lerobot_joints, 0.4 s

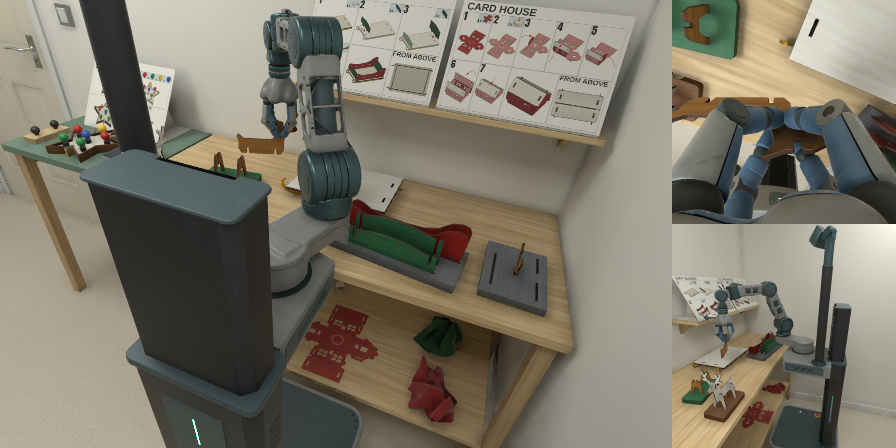R joints 16 -60 18 86 0 77 156, 511 227 1041, -1 -1 -100, -39 -92 1, 9, tips 0 -12 156, 12 0 157, 0 15 156, -15 0 156. Torso joints 588. Base. Camera -475 -316 1487, 78 27 -57, 37 -93 6
{"j1.pos": 16.4, "j2.pos": -59.6, "j3.pos": 18.2, "j4.pos": 85.8, "j5.pos": -0.1, "j6.pos": 76.5, "j7.pos": 156.3, "grip.pos": 5, "thumb_x.pos": 0.0, "thumb_y.pos": -12.5, "thumb_z.pos": 156.2, "index_x.pos": 12.4, "index_y.pos": 0.0, "index_z.pos": 156.9, "middle_x.pos": 0.0, "middle_y.pos": 15.1, "middle_z.pos": 156.4, "ring_x.pos": -15.1, "ring_y.pos": 0.0, "ring_z.pos": 156.4, "t1.pos": 588.0, "forward.pos": 0.0, "left.pos": 0.0, "turn_left.pos": 0.0}

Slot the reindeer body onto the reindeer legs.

{"j1.pos": 4.9, "j2.pos": -52.4, "j3.pos": 32.4, "j4.pos": 68.7, "j5.pos": -2.1, "j6.pos": 79.1, "j7.pos": 171.0, "grip.pos": 0, "thumb_x.pos": 0.0, "thumb_y.pos": -3.3, "thumb_z.pos": 151.6, "index_x.pos": -2.9, "index_y.pos": 0.0, "index_z.pos": 148.1, "middle_x.pos": 0.0, "middle_y.pos": 0.0, "middle_z.pos": 148.2, "ring_x.pos": -0.4, "ring_y.pos": 0.0, "ring_z.pos": 148.3, "t1.pos": 588.9, "forward.pos": 0.1, "left.pos": 0.0, "turn_left.pos": 0.0}
